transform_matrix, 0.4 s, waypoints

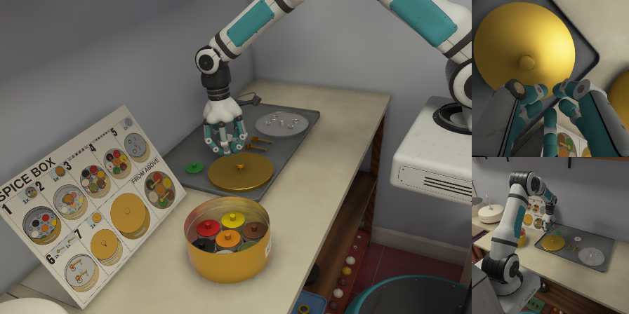R 608 177 117, -12 6 -99, 9 99 5, 23, tips 0 -19 147, 19 -7 147, 12 16 147, -12 16 146, -18 -6 146. Base. Camera 1 960 708, 51 -68 -53, -83 -55 -9
matrix: -0.988 0.094 -0.119 0.608 0.088 0.995 0.057 0.177 0.124 0.046 -0.991 0.117; gripper: 0.023; thumb: 0.000 -0.019 0.147; index: 0.019 -0.007 0.147; middle: 0.012 0.016 0.147; ring: -0.012 0.016 0.146; little: -0.018 -0.006 0.146
base: 0.000 0.000 0.000

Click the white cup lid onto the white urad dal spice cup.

matrix: -0.988 0.150 -0.021 0.704 0.141 0.961 0.239 0.068 0.056 0.233 -0.971 0.107; thumb: 0.000 -0.020 0.147; index: 0.018 -0.007 0.147
